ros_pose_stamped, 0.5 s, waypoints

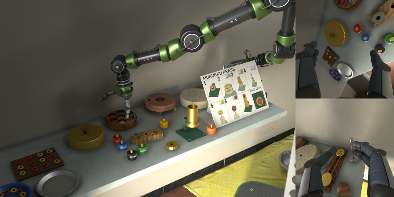R 428 -446 166, 94 -6 -33, -10 -99 -10, 39, tips 0 -29 146, 12 28 147, -12 28 147. L 731 483 241, 48 0 -88, -88 0 -48, 126, tips 0 75 145, 12 -74 147, -12 -74 147. Base. Camera -173 1746 1061, 44 -77 -45, -88 -48 -4
right_pose: {position: {x: 0.4283, y: -0.4462, z: 0.1658}, orientation: {x: -0.812, y: 0.070, z: -0.579, w: 0.010}}
right_gripper: {position: 0.0393}
right_thumb: {thumb_x: 0.0000, thumb_y: -0.0285, thumb_z: 0.1455}
right_index: {index_x: 0.0115, index_y: 0.0275, index_z: 0.1469}
right_middle: {middle_x: -0.0115, middle_y: 0.0281, middle_z: 0.1468}
left_pose: {position: {x: 0.7312, y: 0.4831, z: 0.2410}, orientation: {x: -0.685, y: 0.685, z: -0.175, w: 0.173}}
left_gripper: {position: 0.1261}
left_thumb: {thumb_x: 0.0000, thumb_y: 0.0752, thumb_z: 0.1454}
left_index: {index_x: 0.0115, index_y: -0.0741, index_z: 0.1465}
left_middle: {middle_x: -0.0115, middle_y: -0.0741, middle_z: 0.1465}
base: {forward: 0.0000, left: 0.0000, turn_left: 0.000}

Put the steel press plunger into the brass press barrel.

right_pose: {position: {x: 0.4230, y: -0.4585, z: 0.1346}, orientation: {x: -0.742, y: 0.098, z: -0.657, w: -0.087}}
right_gripper: {position: 0.0392}
right_thumb: {thumb_x: 0.0000, thumb_y: -0.0288, thumb_z: 0.1456}
right_index: {index_x: 0.0115, index_y: 0.0282, index_z: 0.1473}
right_middle: {middle_x: -0.0115, middle_y: 0.0277, middle_z: 0.1471}
left_pose: {position: {x: 0.7316, y: 0.4834, z: 0.2407}, orientation: {x: -0.685, y: 0.685, z: -0.175, w: 0.174}}
base: {forward: -0.0005, left: 0.0006, turn_left: 0.000}
